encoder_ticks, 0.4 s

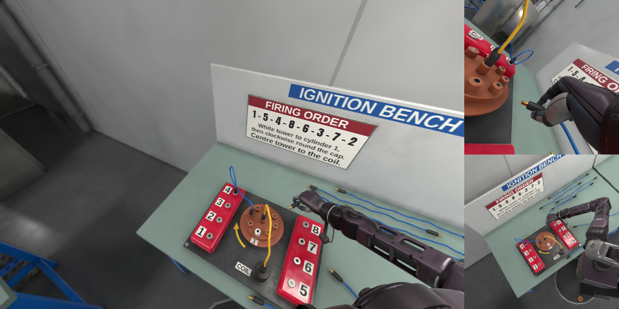R joints -24 64 -12 101 -32 2 79, 405 -336 953, 42 8 -91, 82 39 41, 4, tips 14 28 104, 13 51 106, 6 38 52, -8 36 46, -18 35 42. Torso joints 845. Base. Camera 128 -21 1568, 68 -15 -71, -22 -98 0
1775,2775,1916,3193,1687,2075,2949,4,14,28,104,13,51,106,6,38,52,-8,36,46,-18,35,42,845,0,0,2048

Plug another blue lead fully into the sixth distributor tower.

1774,2836,1879,3269,1612,2043,2864,0,14,38,101,15,40,102,6,38,52,-9,35,47,-18,35,42,845,0,0,2048
